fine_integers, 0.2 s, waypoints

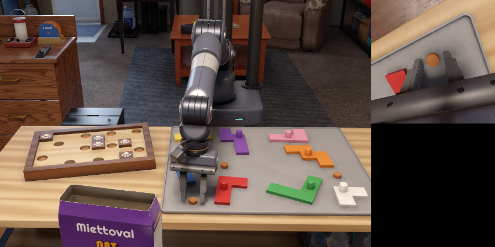R 751 -70 882, 17 -3 -98, -17 -99 0, 36. Base. Camera 1685 -47 1548, -90 -4 -44, -4 100 -1
75146,-7008,88214,31064,-2662,2723,3627,0,0,0

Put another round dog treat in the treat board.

75102,-7026,88167,31077,-2679,2672,1827,-14,39,3
